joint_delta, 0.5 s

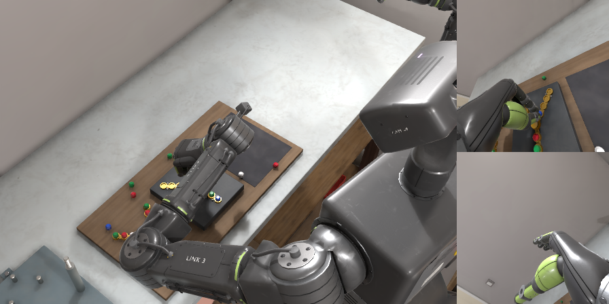R joints 40 36 34 133 -97 85 -86, 368 -256 488, 30 95 6, 95 -30 7, 96, tips 15 -12 123, 21 106 124, 4 106 125, -13 107 122, -28 104 102. L joints 59 26 -70 110 27 -108 92, 482 97 63, 0 0 -100, -90 -44 0, 0, tips 15 -39 125, 17 -50 125, 6 -44 69, -10 -41 61, -21 -39 55. Torso joints 384. Camera -157 536 1093, 48 -41 -78, -65 -76 0

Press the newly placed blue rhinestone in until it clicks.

R500499497498498499498500 L482502489486481525502500t501492497i502507497m500500500r500499498l500499499
